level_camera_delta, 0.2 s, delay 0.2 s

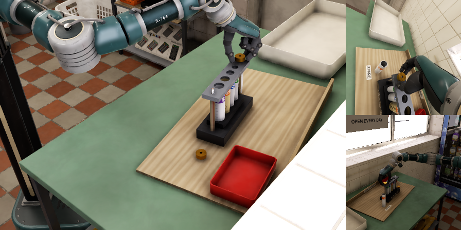R 148 572 978, -1 100 -1, 94 1 34, 28, tips 16 25 124, 24 68 125, 6 68 125, -10 42 56, -22 41 51. Base. Camera 748, -3 61 79, 100 5 0

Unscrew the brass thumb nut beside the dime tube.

R501500501500602500504t499498500i500503500m500502500r500499508l501498507 B500500500
